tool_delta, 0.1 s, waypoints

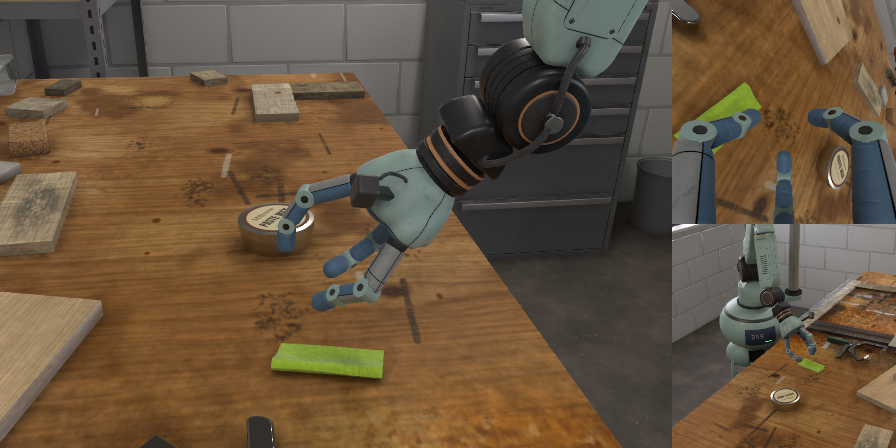R -14 321 571, -71 70 9, -22 -33 92, 57, tips 0 -37 147, 32 19 146, -32 18 147. Camera 401, 1 43 90, 100 -1 0

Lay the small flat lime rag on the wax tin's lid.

R501461504494516494501t500499501i501500500m500500500
